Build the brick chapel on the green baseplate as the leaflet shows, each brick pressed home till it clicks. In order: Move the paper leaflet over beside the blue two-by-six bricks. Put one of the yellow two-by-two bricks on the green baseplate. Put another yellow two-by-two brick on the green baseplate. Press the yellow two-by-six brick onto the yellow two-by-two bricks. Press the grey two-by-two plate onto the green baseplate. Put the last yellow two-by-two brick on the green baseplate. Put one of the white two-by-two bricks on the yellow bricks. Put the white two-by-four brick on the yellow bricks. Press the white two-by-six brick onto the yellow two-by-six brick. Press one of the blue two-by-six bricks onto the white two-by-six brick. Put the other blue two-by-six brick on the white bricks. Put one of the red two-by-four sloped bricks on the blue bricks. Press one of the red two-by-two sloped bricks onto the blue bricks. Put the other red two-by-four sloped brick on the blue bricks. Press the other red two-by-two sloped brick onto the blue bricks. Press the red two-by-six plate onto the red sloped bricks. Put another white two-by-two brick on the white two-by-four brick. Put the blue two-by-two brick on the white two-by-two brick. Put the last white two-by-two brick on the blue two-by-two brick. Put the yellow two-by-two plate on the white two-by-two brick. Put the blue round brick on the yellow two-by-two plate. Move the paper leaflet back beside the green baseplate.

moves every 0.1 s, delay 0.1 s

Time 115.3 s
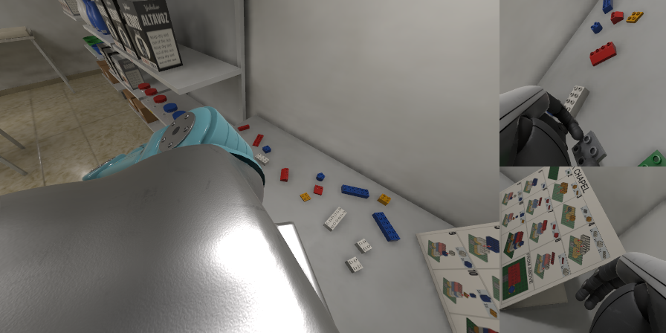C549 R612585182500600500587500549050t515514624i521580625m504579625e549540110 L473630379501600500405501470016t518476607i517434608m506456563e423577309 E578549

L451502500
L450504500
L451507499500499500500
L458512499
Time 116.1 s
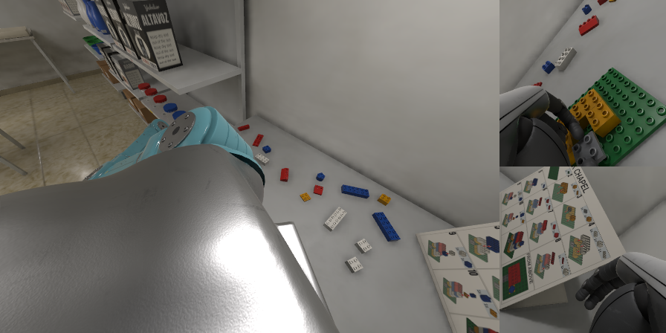C549 R612585182500600500587500549050t515514624i521580625m504579625e549540110 L443638379501600500405501469016t517475607i518434608m506455562e422576305 E578549

hold
L501501500
hold
hold
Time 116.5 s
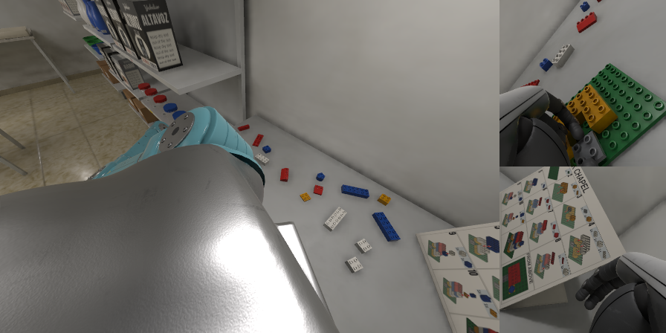C549 R612585182500600500587500549050t515514624i521580625m504579625e549540110 L443640379501600500405501469016t517475607i518434608m506455562e422577306 E578549

L501502500499498501500
L502503501498497501500
L501503501
L501503500
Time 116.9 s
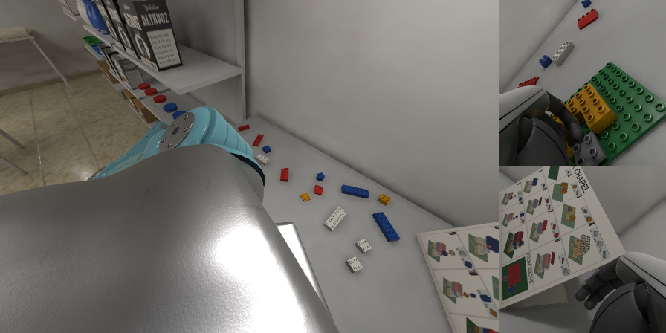C549 R612585182500600500587500549050t515514624i521580625m504579625e549540110 L444640379500600498406499467016t517475607i518434608m506455562e422577306 E578549

L500503500t500497498
L500502500
L500501499
L501501499
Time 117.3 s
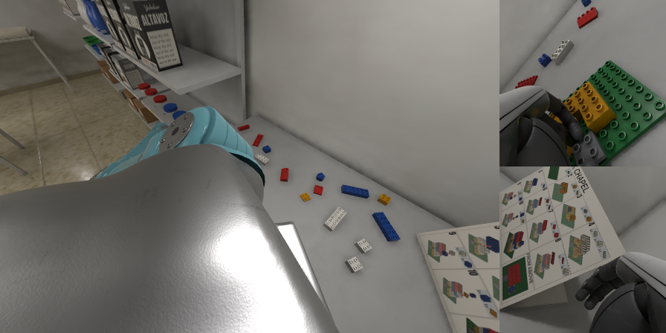C549 R612585182500600500587500549050t515514624i521580625m504579625e549540110 L444641379500600498406499467016t517476607i518434608m506455562e423578306 E578549

hold
hold
L500501501
hold
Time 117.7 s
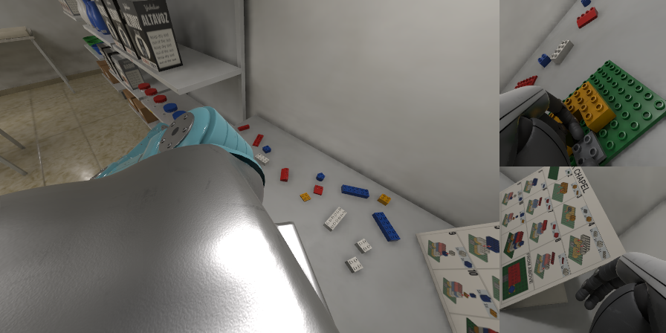C549 R612585182500600500587500549050t515514624i521580625m504579625e549540110 L444642379500600498406499467016t517476607i518434608m506455562e423578306 E578549

L499501501
hold
L499501500
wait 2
L500502500
hold
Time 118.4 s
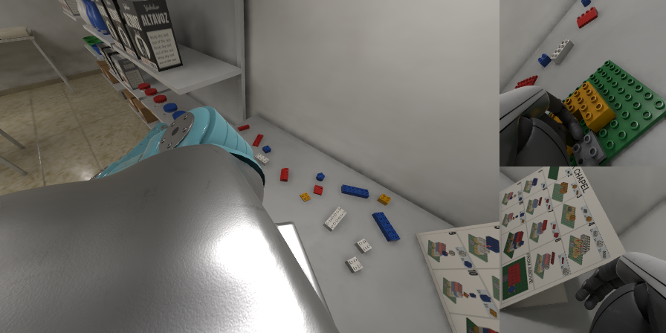C549 R612585182500600500587500549050t515514624i521580625m504579625e549540110 L444642379500600498406499467016t517476607i518434608m506455562e423578306 E578549

hold
L500503500t500495498i501510496m500500501
L500505500t500490496i502514493
L500507500t501486494i503517491
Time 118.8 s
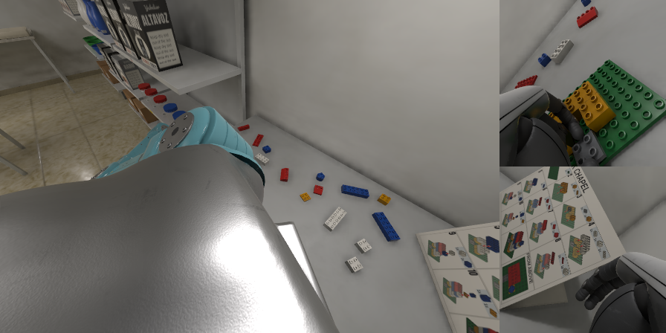C549 R612585182500600500587500549050t515514624i521580625m504579625e549540110 L444642379500600498406499467016t517476607i518434608m506455563e423578307 E578549

L499508499
L499509499
L499509498499500500500
hold
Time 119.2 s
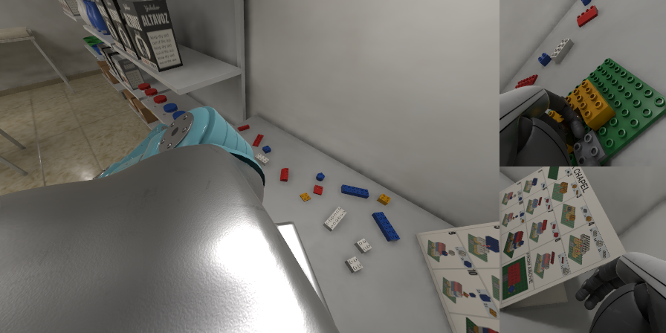C549 R612586182500600500587500549050t515514624i521580625m504579625e549540110 L444642380500600499406500466016t518476607i521434607m506455563e423578307 E578549

hold
L500508498
L500506498
L500504498
L500503498
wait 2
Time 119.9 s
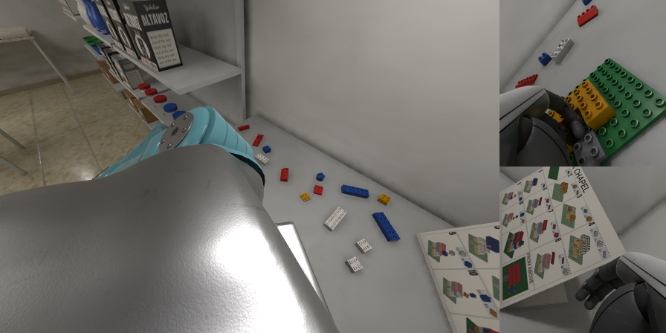C549 R612585182500600500587500549050t515514624i521580625m504579625e549540110 L444642379500600499406500466016t518476608i521434608m506455563e423578307 E578549

L500502499t500492497i499509496
L500501499t501500500i500501500
Lt500501500i500499500
Lt500502500i501498500
Lt500503500i501497500
